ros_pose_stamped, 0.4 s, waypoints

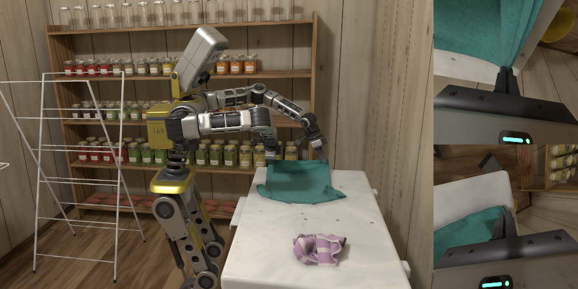R 397 190 905, 5 57 -82, 7 82 57, 2. L 640 181 915, 37 -3 -93, 9 100 0, 2. Base. Camera 388 -1528 1535, -14 94 -30, 99 13 -4
right_pose: {position: {x: 0.3969, y: 0.1903, z: 0.9055}, orientation: {x: 0.040, y: 0.953, z: 0.299, w: 0.012}}
right_gripper: {position: 0.0025}
left_pose: {position: {x: 0.6403, y: 0.1813, z: 0.9150}, orientation: {x: 0.042, y: 0.981, z: -0.006, w: 0.191}}
left_gripper: {position: 0.0024}
base: {forward: 0.0000, left: 0.0000, turn_left: 0.000}

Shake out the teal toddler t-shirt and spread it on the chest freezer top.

right_pose: {position: {x: 0.3976, y: 0.1911, z: 0.9041}, orientation: {x: 0.040, y: 0.953, z: 0.301, w: 0.012}}
right_gripper: {position: 0.0000}
left_pose: {position: {x: 0.6399, y: 0.1817, z: 0.9136}, orientation: {x: 0.042, y: 0.981, z: -0.005, w: 0.191}}
left_gripper: {position: 0.0008}
base: {forward: 0.0001, left: 0.0002, turn_left: 0.000}
